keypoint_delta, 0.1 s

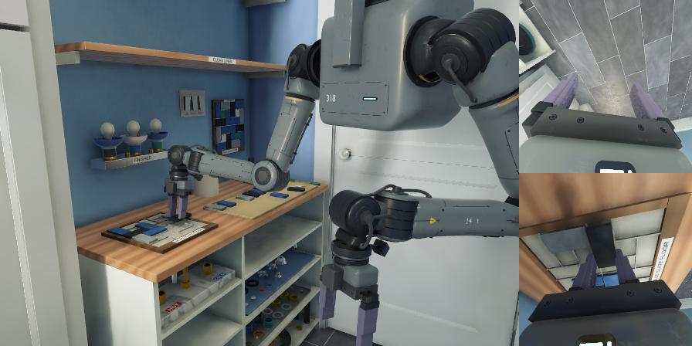R -293 419 1269, -8 99 -13, 85 0 -52, 36. L 151 410 601, -6 99 -8, 44 -5 -90, 94. Base. Camera 465, 0 21 98, 100 0 0

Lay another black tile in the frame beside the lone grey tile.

R501505500531500481469500519 L500500500 B500500500
